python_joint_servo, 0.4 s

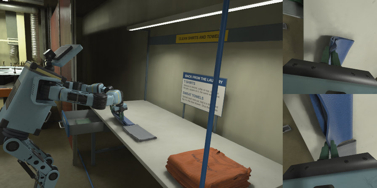R joints 106 42 -84 86 -107 80 -39, 613 -269 868, 20 -2 -98, 97 -12 21, 7. L joints 104 -8 -75 45 -119 84 -46, 640 -54 870, 21 -3 -98, 97 -12 21, 8. Torso joints 403. Base. Camera -185 -1616 1404, 58 79 -20, 81 -58 6
right.servo_j([1.853, 0.736, -1.473, 1.495, -1.867, 1.397, -0.674])
right.gripper.move(0.007)
left.servo_j([1.818, -0.147, -1.314, 0.785, -2.078, 1.458, -0.795])
left.gripper.move(0.008)
torso.move(0.403)
base.move(0.000, 0.000, 0.000)

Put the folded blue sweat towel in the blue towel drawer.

right.servo_j([1.891, 0.737, -1.454, 1.500, -1.836, 1.448, -0.682])
right.gripper.move(0.004)
left.servo_j([1.860, -0.154, -1.297, 0.775, -2.050, 1.502, -0.806])
